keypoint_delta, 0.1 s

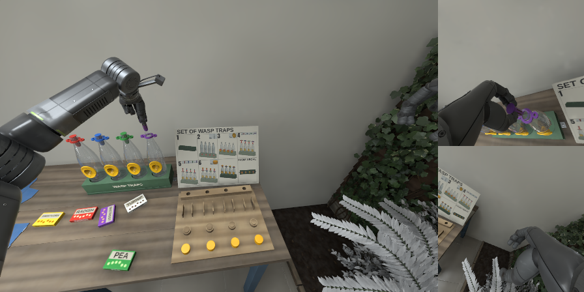R 440 164 295, 0 100 0, 9 0 100, 52, tips 15 13 124, 24 80 125, 7 80 125, -10 40 66, -21 39 59. L -306 287 561, -2 100 2, 46 3 -89, 9, tips 15 -36 123, 23 -59 125, 6 -60 125, -10 -43 56, -22 -42 51. Base. Head 0 36. Camera 645, 0 59 81, 100 0 0

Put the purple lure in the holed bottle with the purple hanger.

R500500500500500504500500496t500500500i500500500m500500500r500500500l500500499 L504504498494500510503500494t500492498i499505498m500504498r500500500l501501501 B500500500 E501500
